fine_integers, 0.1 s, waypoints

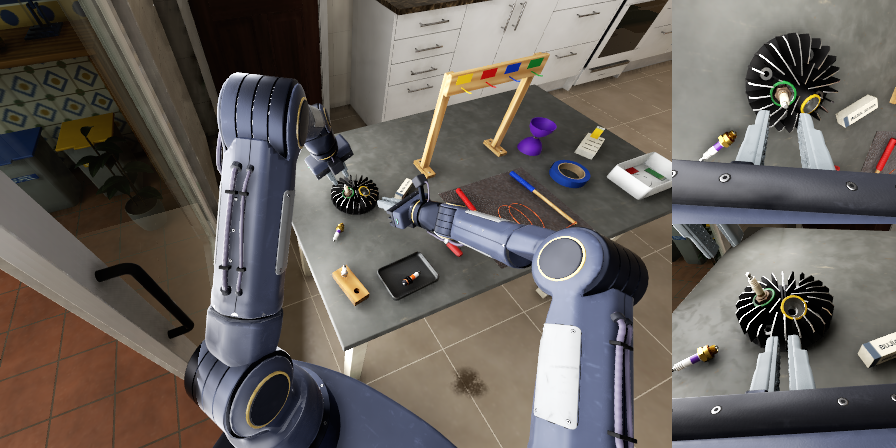R 623 222 884, 30 83 -47, 94 -34 0, 8. L 605 356 934, 36 -11 -93, 80 -47 37, 26. Camera 46 34 1531, 54 32 -78, 51 -86 -1
62286,22232,88377,-18665,-13089,-11244,759,60500,35594,93400,24478,14265,3723,2639

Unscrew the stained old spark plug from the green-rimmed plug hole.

62389,22471,88174,-18707,-13067,-11284,879,61037,35325,92932,26509,11746,3440,2639
